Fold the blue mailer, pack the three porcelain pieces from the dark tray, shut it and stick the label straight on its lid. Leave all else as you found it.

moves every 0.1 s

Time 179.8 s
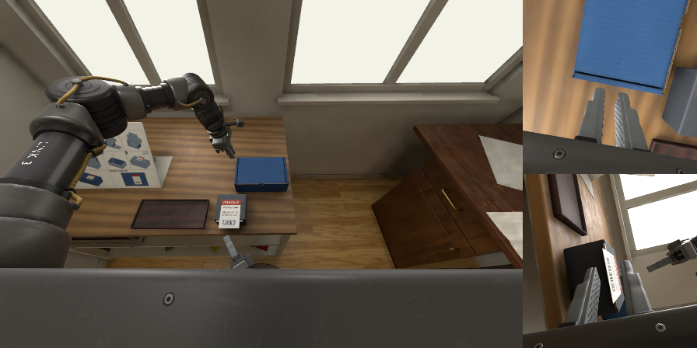C556 R470660289449506586500400507024e564646236 L471643369524597499499500400013e412557329 E500556

hold
hold
hold
R501504510
R501508520
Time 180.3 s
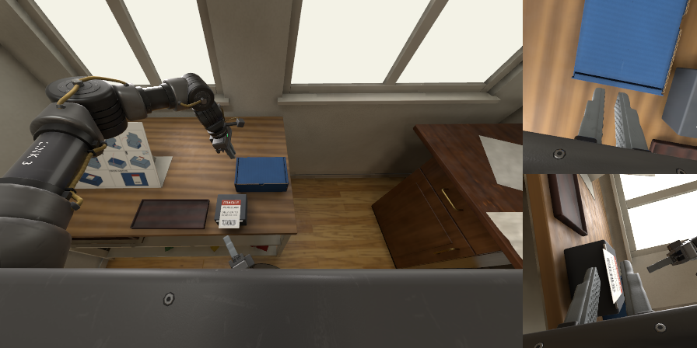C556 R470660289449506586500400507024e564646236 L471643369524597499499500400013e412557329 E500556

R501508525 L500500500
R501504522
R501502519
R501500516500499500500
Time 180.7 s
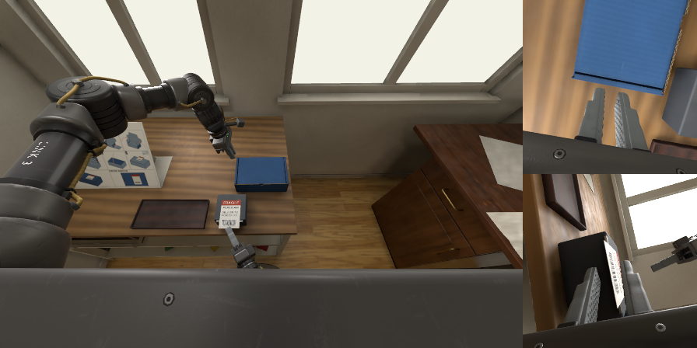C556 R470662298449506586500400507024e565646241 L471643369524597499499500400013e412557329 E500556

R500500511
hold
R500500501
hold
R500499499500500500476
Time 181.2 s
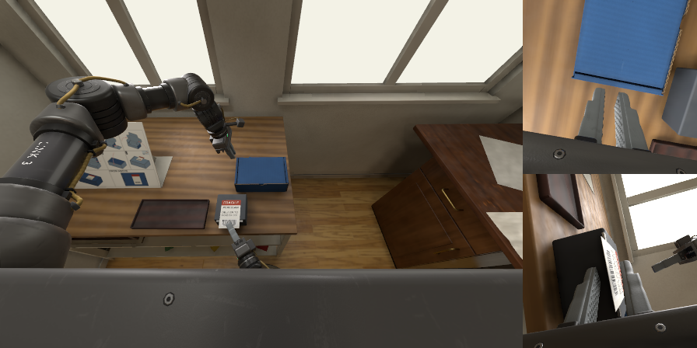C556 R470662301448506585500400507024e566645243 L471643369524597499499500400013e412557329 E500556

hold
R500500500
hold
hold
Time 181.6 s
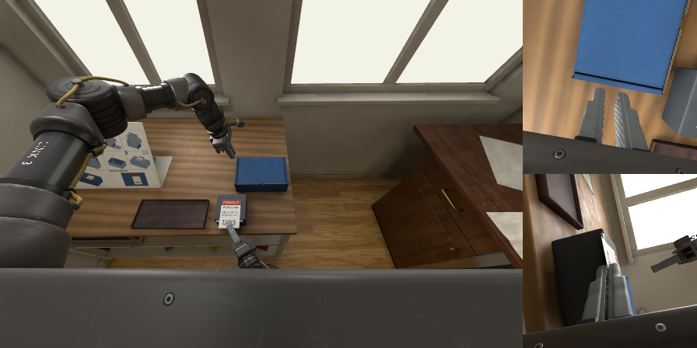C556 R470662301448505585500400506000e565645243 L471643369524597499499500400013e412557329 E500556

hold
hold
hold
R500492501497500500500
R500483501494500500500
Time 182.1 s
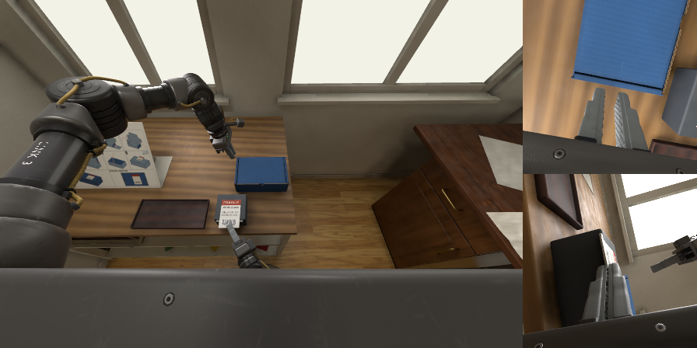C556 R470660301448507585500400508000e566645244 L471643369524597499499500400013e412557329 E500556

R500474501e503500506
R500471499497500500500e501500505
R500467496500500500500e499500501
R502465496502500500500e499500500
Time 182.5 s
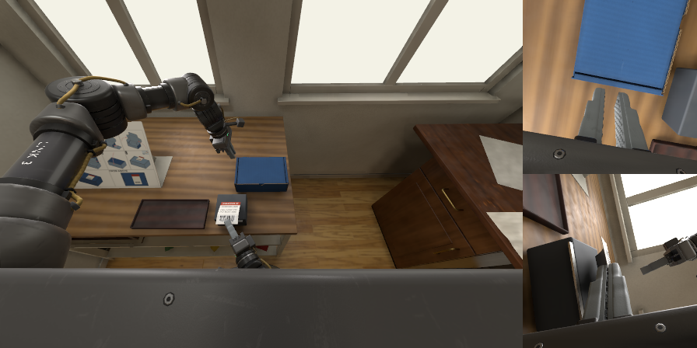C556 R470650301448510585499401512000e567645245 L471643369524597499499500400013e412557329 E500556

R510471510504500500500e508498510
R520481529504500501500e519496525
R528492547e529492537
R531499554e534489541
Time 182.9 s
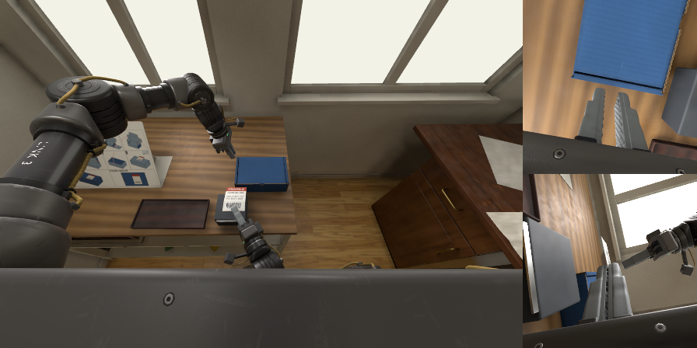C556 R478642312448506585500400507000e573644253 L471643369524597500499500400013e412557329 E500556

R533502557501500500500e535485542
R533503556e535483540
R533503556e535480539
R533503556e533478536
